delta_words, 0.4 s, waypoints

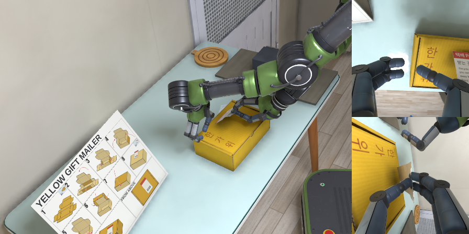R 77 953 1105, -90 30 33, -23 -94 24, 0, tips 0 -5 143, 12 6 146, -12 6 146. L -52 982 1034, 0 100 0, 63 0 78, 20, tips 0 19 130, 12 -18 130, -12 -18 130. Base. Camera 1114, -9 65 76, 99 14 0

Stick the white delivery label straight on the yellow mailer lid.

R right 5 down 24 near 5 tipnear 2 tipright 2 open 1t500518491i500477486m500477487 L right 6 down 2 away 8 tipaway 0 open 1t500499499i500500500m500500500 B500500500
